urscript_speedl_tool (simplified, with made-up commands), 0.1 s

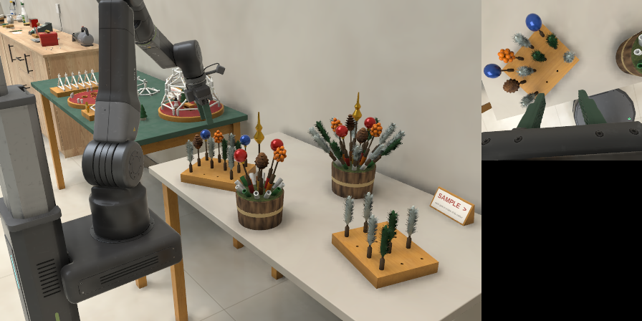R -127 494 1544, 19 98 10, 40 2 -92, 50. Base. Camera 756, -1 39 92, 100 3 0

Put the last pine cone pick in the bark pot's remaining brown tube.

speedl(in_tool([0.009, -0.216, 0.060, -0.05, -0.09, -0.12]), a=5)
rq_move(139)
set_base([0.000, 0.000, 0.00])
